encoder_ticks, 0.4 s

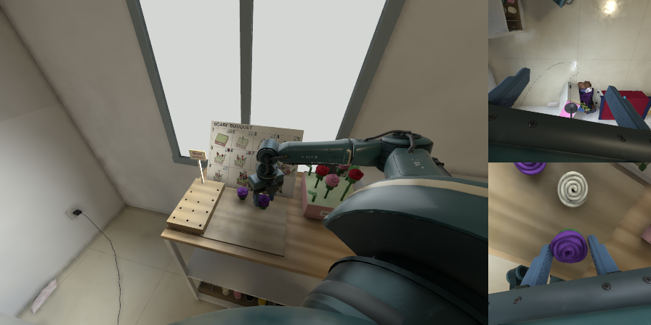R joints 62 72 -78 110 -103 79 49, 397 -351 111, 1 0 -100, -19 -98 0, 52. L joints 121 87 -89 133 115 -112 79, 268 337 359, 0 -1 -100, -48 88 -1, 110. Torso joints 414. Base. Head -36 37. Camera 100 -50 596, 65 -46 -60, -58 -81 0
2757,2867,1158,3298,875,2946,2605,52,3428,3044,1034,3559,3351,776,2942,110,414,0,0,2048,1643,2470

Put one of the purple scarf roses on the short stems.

2795,3024,1223,3351,976,3007,2757,42,3428,3043,1034,3559,3351,776,2943,110,414,0,0,2048,1644,2470
